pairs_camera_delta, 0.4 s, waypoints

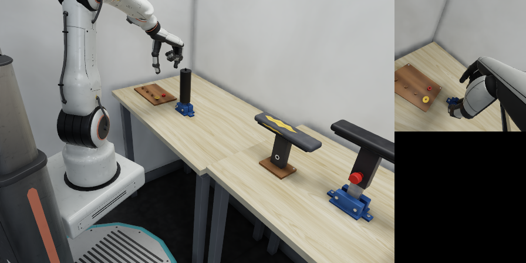R -134 -293 1374, -2 84 54, 75 -34 56, 52, tips 22 14 177, 22 113 176, 9 62 106, -14 57 94, -30 56 85. Base. Camera 1424, 4 -85 -53

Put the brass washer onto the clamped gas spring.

position x=-43 y=+46 z=+61 rotation rx=+0.8 ry=+0.2 rz=-0.2 grip=-24 thumb thumb_x=+1 thumb_y=+15 thumb_z=-18 index index_x=+3 index_y=-19 index_z=-19 middle middle_x=+0 middle_y=+0 middle_z=+0 ring ring_x=+0 ring_y=+0 ring_z=+0 little little_x=+1 little_y=+0 little_z=-1 | base forward=+0 left=+0 turn_left=+0.0
